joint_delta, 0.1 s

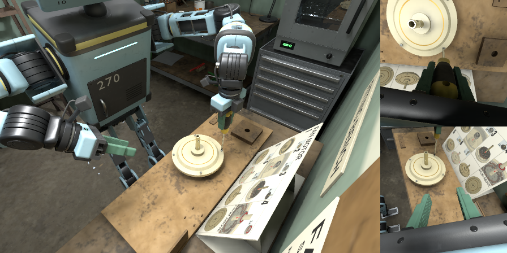R joints 138 71 -119 123 -61 38 -51, 447 -202 288, 34 70 -63, 93 -15 34, 46. L joints 119 22 -102 81 -77 86 -128, 535 113 215, 0 0 -100, 8 100 0, 31. Torso joints 483. Base. Camera 807 -335 694, -50 51 -69, 73 69 -2

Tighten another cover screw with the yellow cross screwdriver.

R501501500501500500501500 L510505502509503500559469 B500500500
